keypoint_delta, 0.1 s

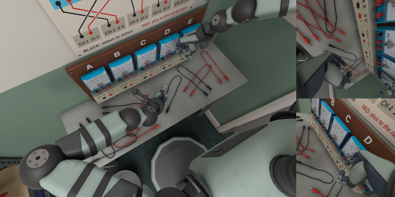R 148 551 422, -5 95 -30, -75 16 64, 11, tips 14 23 90, 15 56 91, 5 37 63, -9 34 55. L 69 593 288, 53 6 84, 7 -100 2, 11, tips 14 -23 90, 15 -56 91, 5 -36 63, -9 -34 55. Base. Camera 762, -1 93 38, 100 1 0

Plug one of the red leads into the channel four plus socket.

R531548500487492479477492481t500500500i500500500m500499500r500500501 L500500500501495500500504500t500500500i500500500m500500500r500500500 B500500500
